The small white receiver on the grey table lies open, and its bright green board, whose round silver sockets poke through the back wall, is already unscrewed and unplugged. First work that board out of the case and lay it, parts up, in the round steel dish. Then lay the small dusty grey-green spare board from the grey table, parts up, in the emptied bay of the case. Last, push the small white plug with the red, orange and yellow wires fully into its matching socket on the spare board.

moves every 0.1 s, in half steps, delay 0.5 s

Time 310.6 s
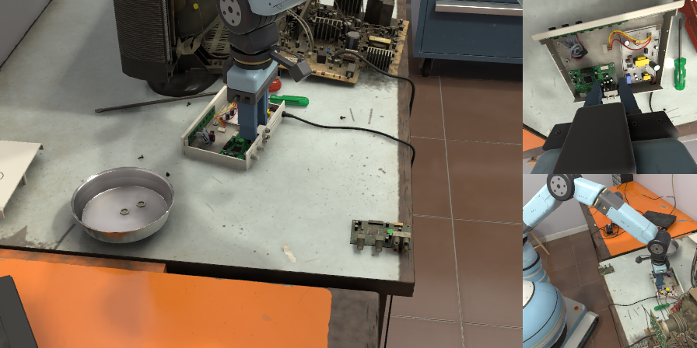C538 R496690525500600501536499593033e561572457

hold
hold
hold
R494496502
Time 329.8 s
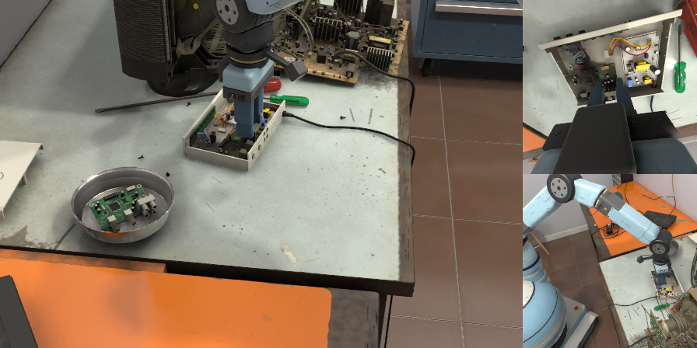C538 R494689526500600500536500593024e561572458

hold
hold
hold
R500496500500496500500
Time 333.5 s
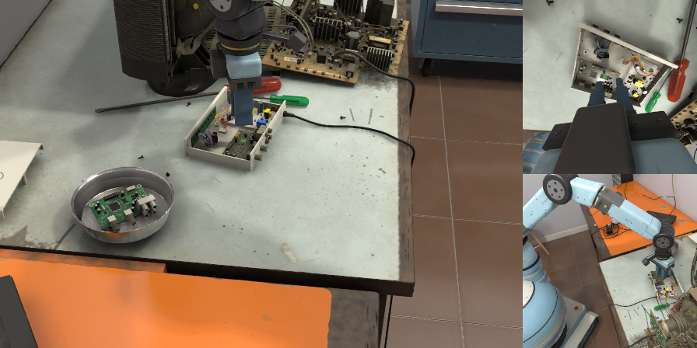C538 R490684526500600500471500596023e565571463

R486506504500460500500
R493512500500480500500
R498510501500492500500
R500504500
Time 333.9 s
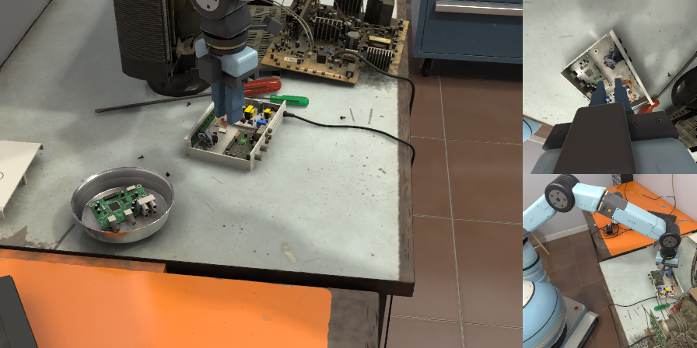C538 R485684527500600500422500563018e566576469

R500502500
hold
hold
hold
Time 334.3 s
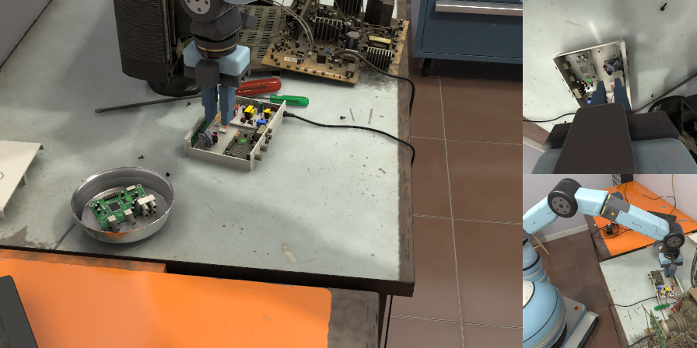C538 R481686527500600500406500534018e566580472

hold
hold
hold
R502510503500502500500
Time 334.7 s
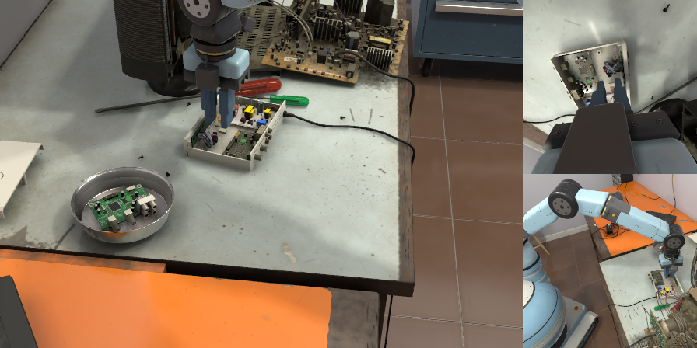C538 R481687527500600500406500533018e565581472

R502522506500506500500
R502526506
R501520504
R501520502
R501516502
R501508502
hold
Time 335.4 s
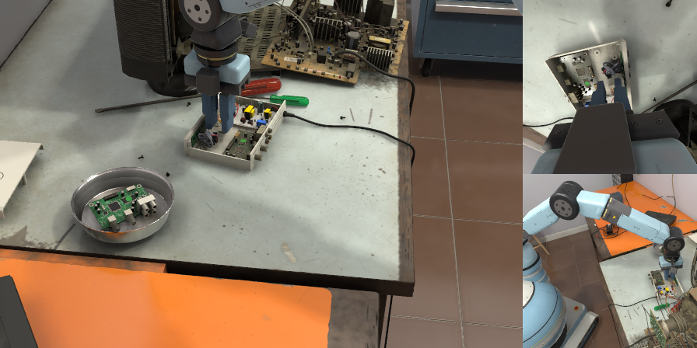C538 R481690528500600500407500536018e565582472

R500498500
R500498500500502500482
hold
hold
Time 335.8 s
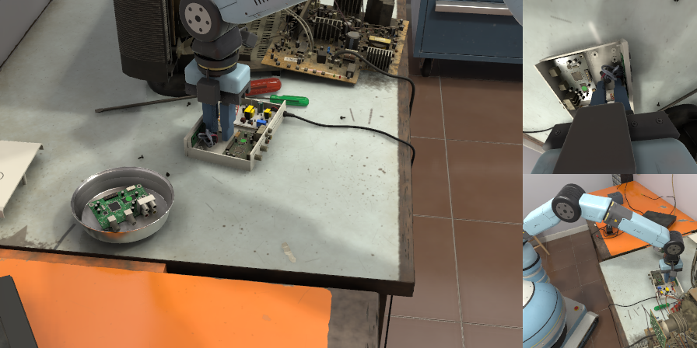C538 R481694528500600500407500536018e564585473

hold
hold
hold
hold
hold
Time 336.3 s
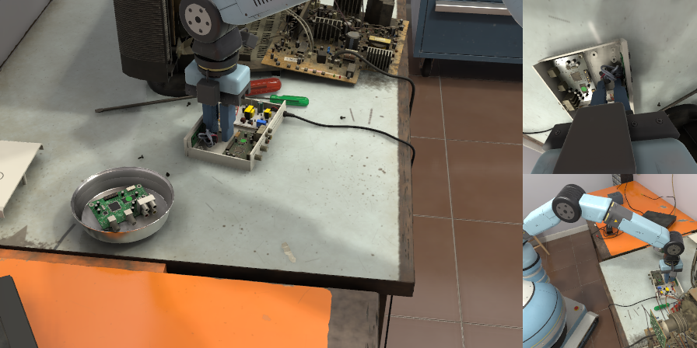C538 R481695528500600500407500537013e564585473

R501488502503498501500
R501478502508498497500
R501476502523496492500
R499482503539492487500
R498478504551490483500
R499474506556490480500
R498476501556490483500
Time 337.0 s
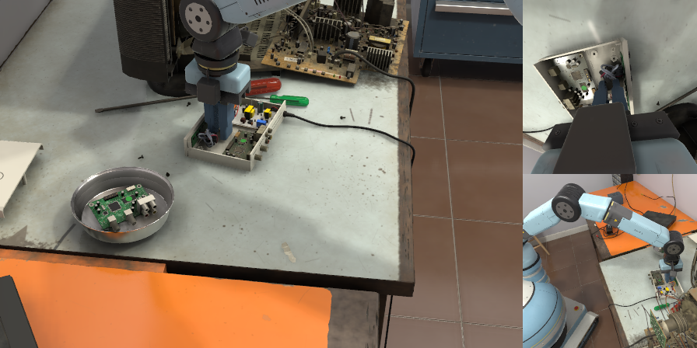C538 R482693529500600502407500536012e564585473

R500480500554492484500
R500480500551494486500
R499482498549494487500
R499484498538496489500
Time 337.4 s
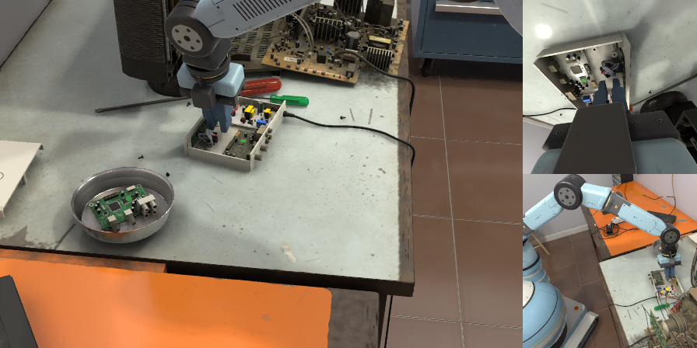C538 R481689529509595530405499531012e558579460

R496488498526496492500
R501492502515498497500
hold
R502508503506500498500
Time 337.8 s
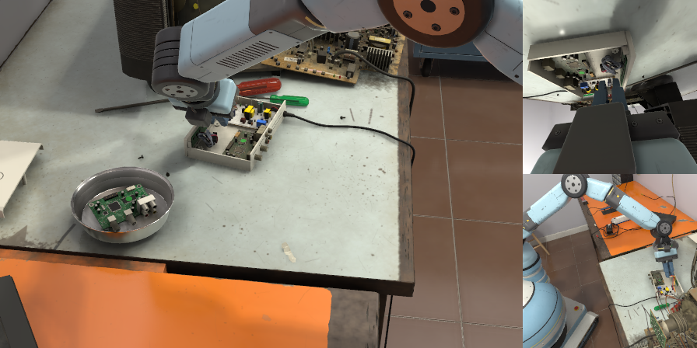C538 R481685529516576563403499525012e547579438

R502520506508500497500
R502526506508500497500
R504520507506500498510
R503510505503500501506
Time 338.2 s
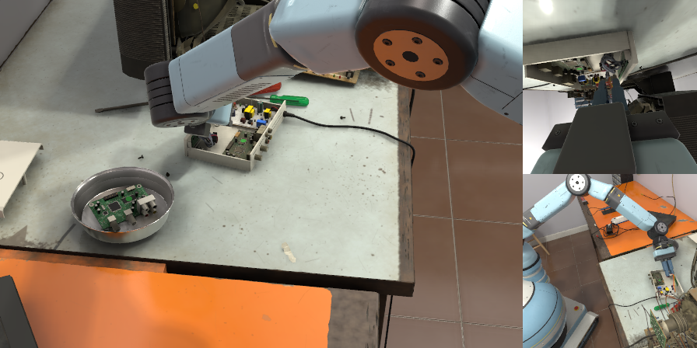C538 R481684529517563575403499523012e541584425

hold
R500498500500500500500
hold
hold
